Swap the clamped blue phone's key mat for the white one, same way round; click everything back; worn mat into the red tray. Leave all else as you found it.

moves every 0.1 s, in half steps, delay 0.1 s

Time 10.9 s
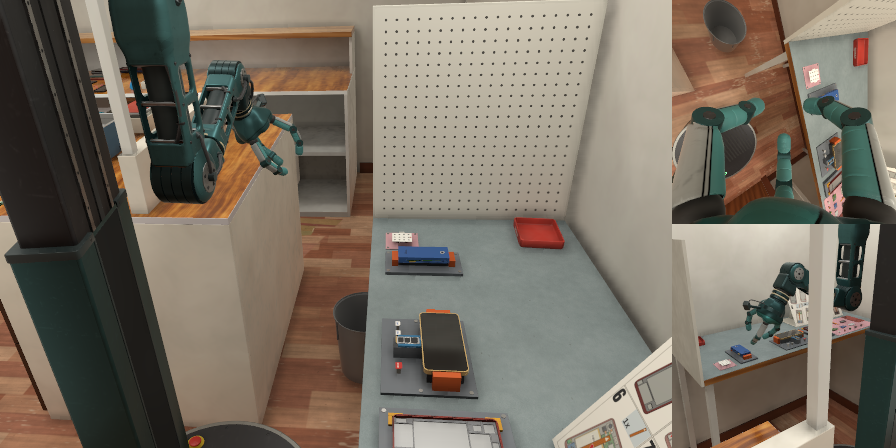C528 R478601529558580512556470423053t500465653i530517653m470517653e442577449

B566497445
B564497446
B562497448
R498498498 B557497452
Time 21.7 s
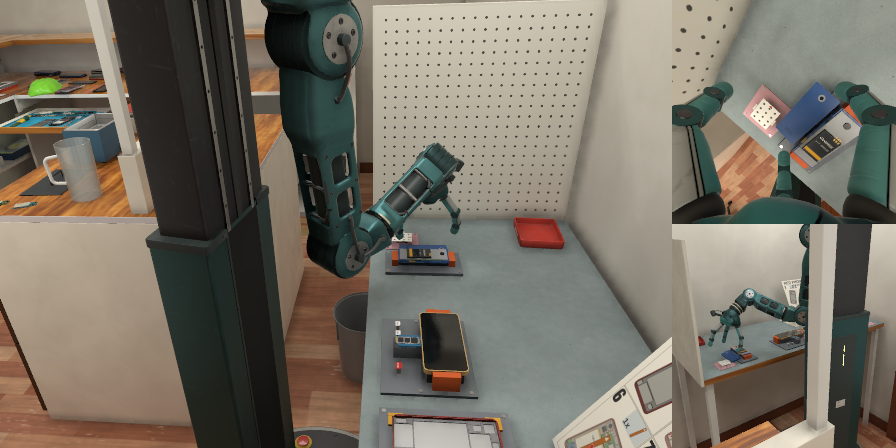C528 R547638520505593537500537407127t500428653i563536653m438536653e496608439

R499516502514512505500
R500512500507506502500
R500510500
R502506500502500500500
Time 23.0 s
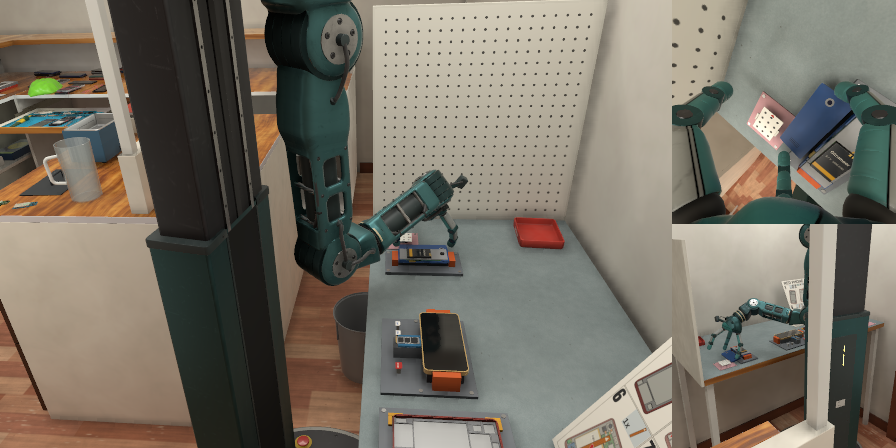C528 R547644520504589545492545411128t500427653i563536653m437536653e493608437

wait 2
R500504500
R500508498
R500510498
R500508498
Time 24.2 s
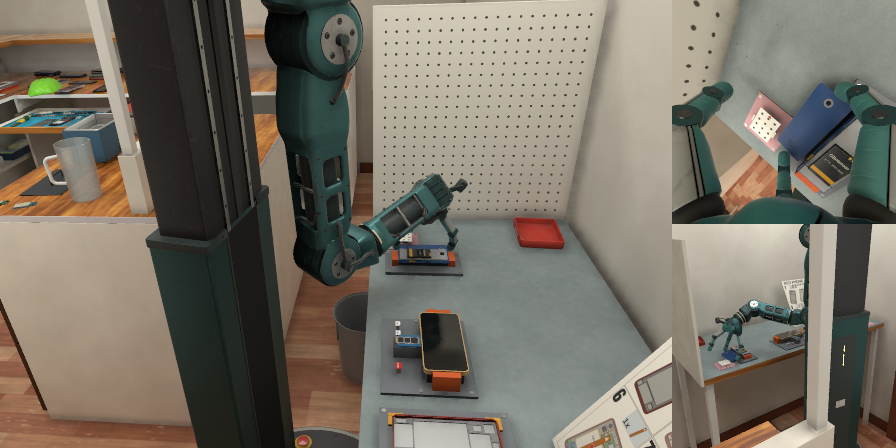C528 R547645520504589545492545411123t500431653i561535653m439535653e492608436

Rt500501500i497498500m503498500
Rt500495500i501500500m499501500
Rt500498500
Rt500503500
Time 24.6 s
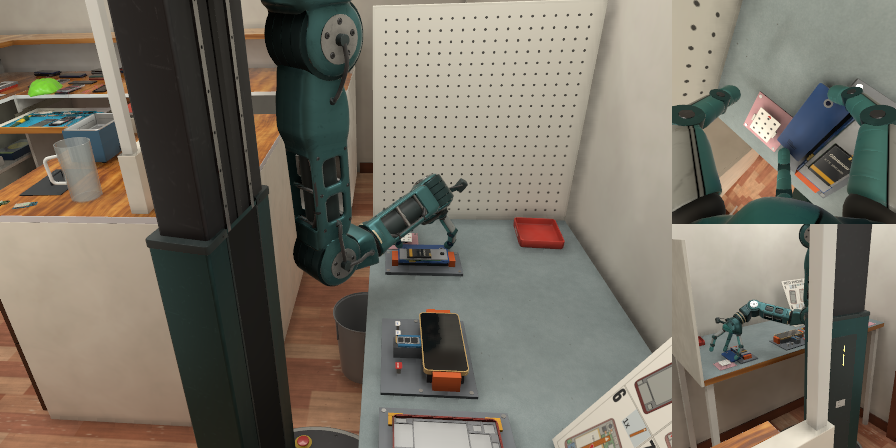C528 R547645520504589545492545411113t500434653i556532653m444532653e492608436

Rt500502500i499499500m501500500
Rt500507500i491495500m509495500
Rt500501500i499499500m500500499
Ri498499500m501499500
Rt500504500i491495500m509495500
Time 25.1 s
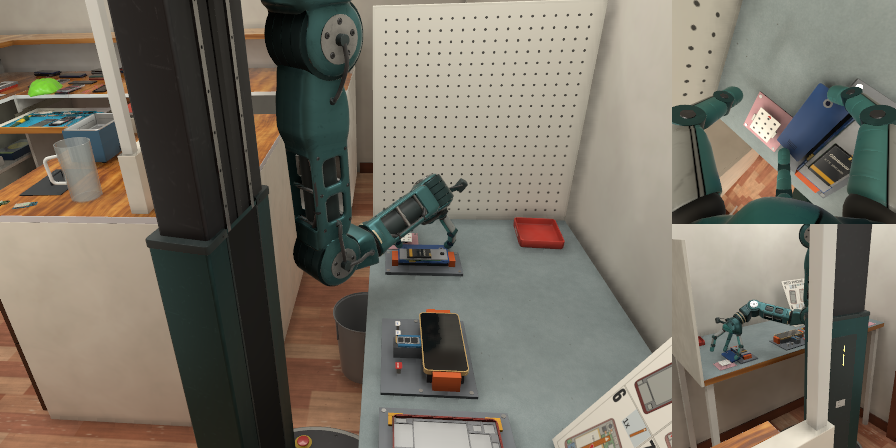C528 R547645520504589545492545411110t500439653i555532653m444533653e492608436

Rt500511500i484490500m516491501
Rt500513500i481489500m519489500
Rt500508500
hold
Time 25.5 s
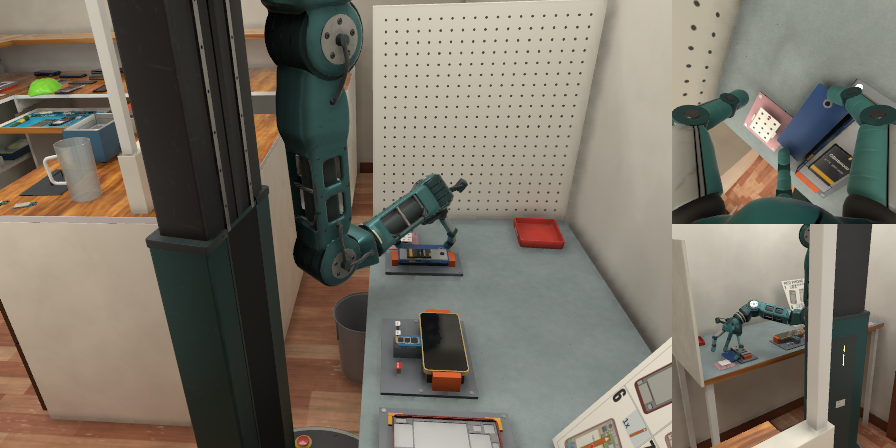C528 R547645520504589545492545411104t500448653i555532653m443533653e492608436

Ri481489499
hold
Rt500489500i497498500m505497500
Rt500488500
hold
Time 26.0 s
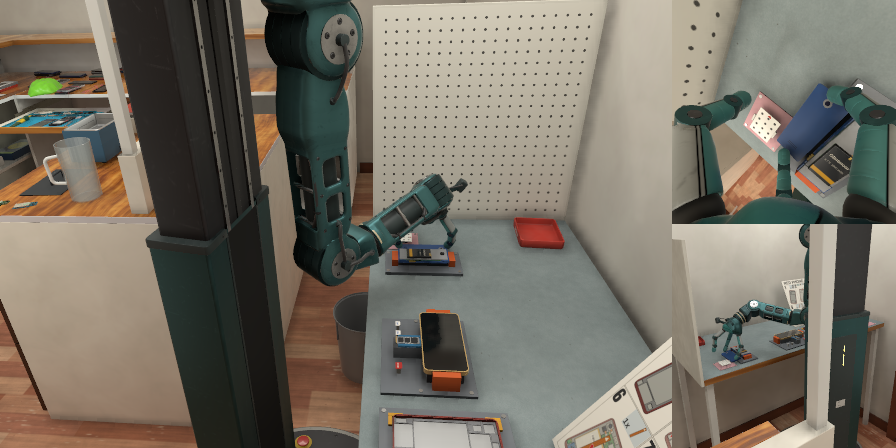C528 R547645520504589545492545411108t500442653i556532653m444532653e492608436

Ri496498500m506497500
hold
R500496500i495497500m506496500
R500490500i494496500
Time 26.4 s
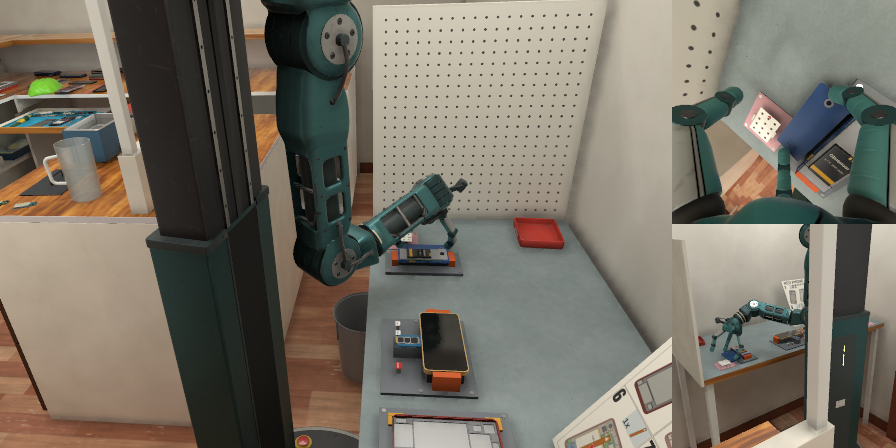C528 R547645520504589545492545411110t500439653i557533652m445532652e492608437

R500476494i493496500m507496500
R500460482502500501500i492495500
R500460457506500500500m508495500
R500474424508500500500i491495500
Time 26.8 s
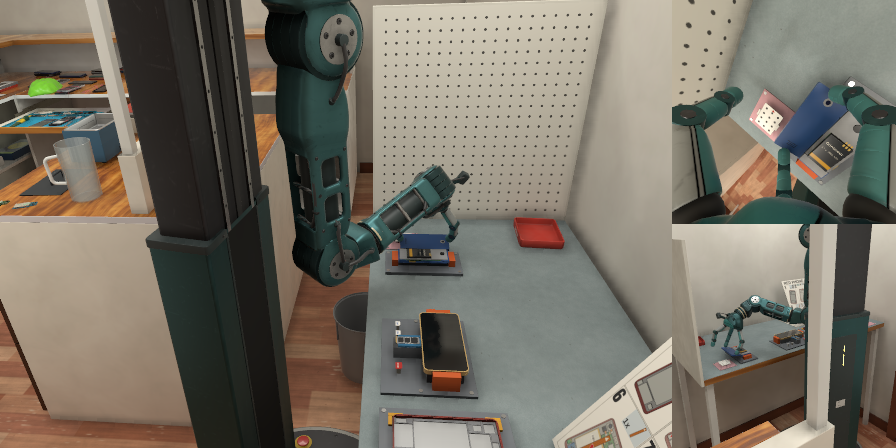C528 R547638516504588547492547412107t500439653i554531652m446531652e490608435

R502488399510500500500i495497500m505497500
R502496392512500499500i502501500m497501500
R503504394510500500500i504502500m496503500
R502514401510500500500
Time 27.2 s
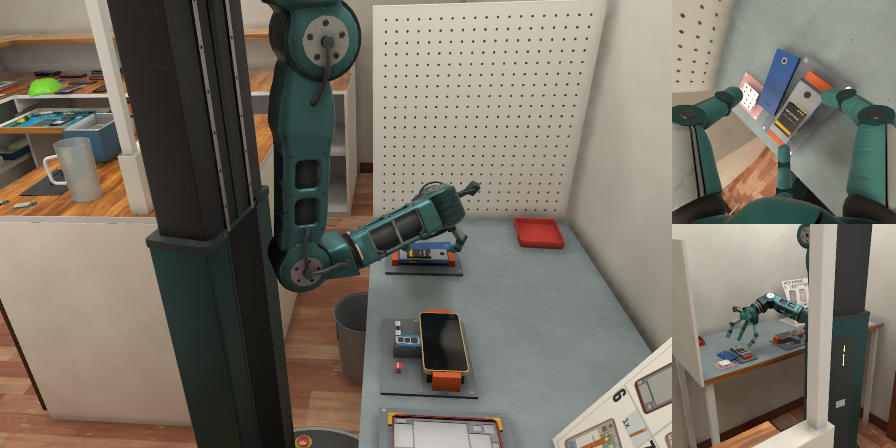C528 R547636496505584554492554416101t500439653i550529652m450529652e481607432

R501526419508500500500i502501500
R502540448506500499500m499501500
R502542475
R500530490
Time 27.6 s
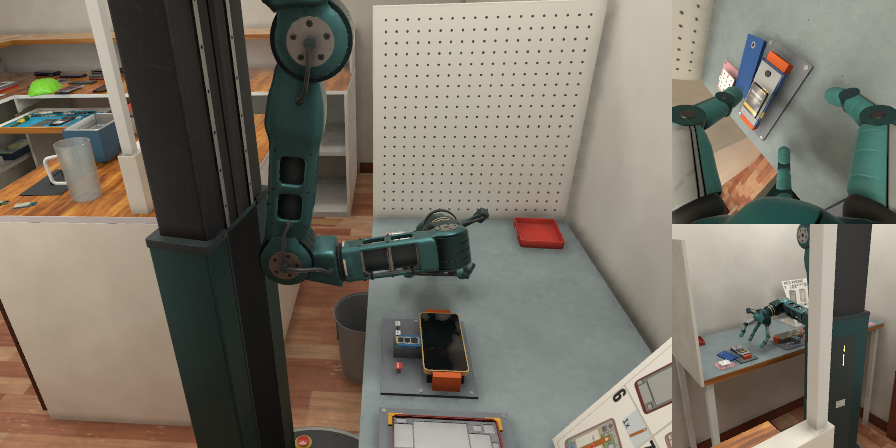C528 R547642481506580559492560420105t500439653i552530652m448530652e477607437

R500518498
R500512500
Rt500495500i505503500m495503500
R502502500500500502500t500490500i510506500m491505500
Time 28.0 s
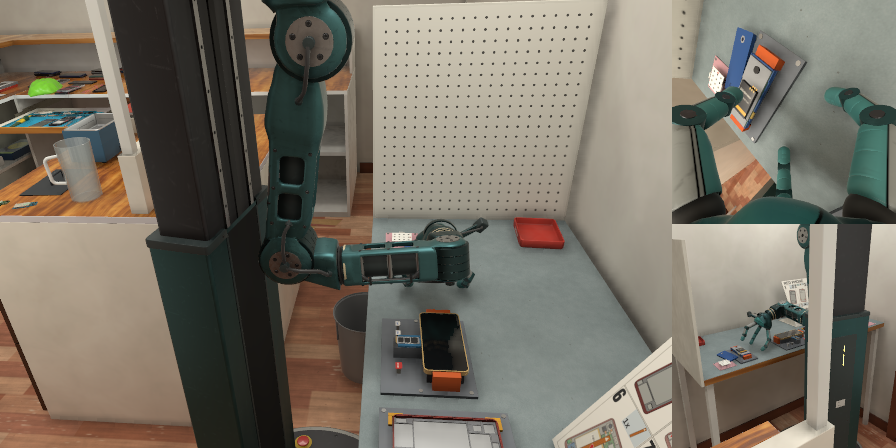C528 R547646481506581559492559420105t500439653i553530652m447530652e477607437

Rt500490500m491505500
R500500500
hold
hold
